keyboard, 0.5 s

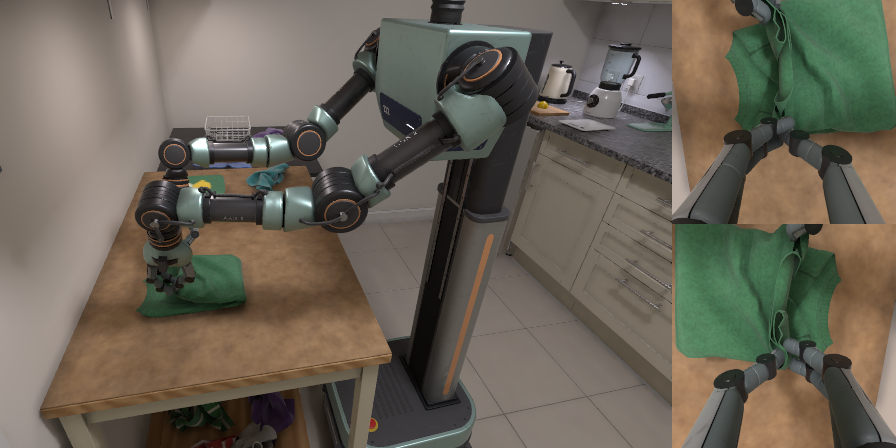R -359 560 808, 0 96 -28, -90 -12 -41, 0, tips 0 -6 146, 12 7 148, -12 12 145. L -321 559 670, -13 96 25, 99 11 8, 0, tips 0 2 144, 12 3 144, -12 -7 146. Base. Camera 632, 3 50 87, 100 -5 0

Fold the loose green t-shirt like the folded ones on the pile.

R> d1 r1 B -2 0 0.0
